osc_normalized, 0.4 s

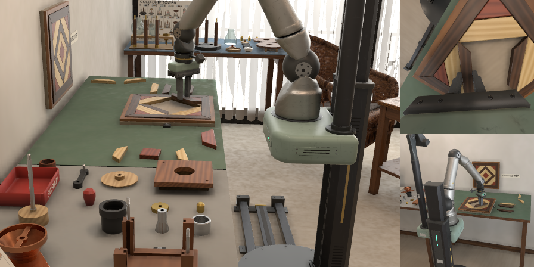R 414 -170 51, -1 1 -100, 71 71 0, 24. Base. Camera 370 1724 569, -1 -94 -33, -100 0 3

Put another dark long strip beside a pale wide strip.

[0.013, -0.027, -0.043, 0.071, 0.059, 0.002, 0.99, 0.000, 0.000, 0.000]
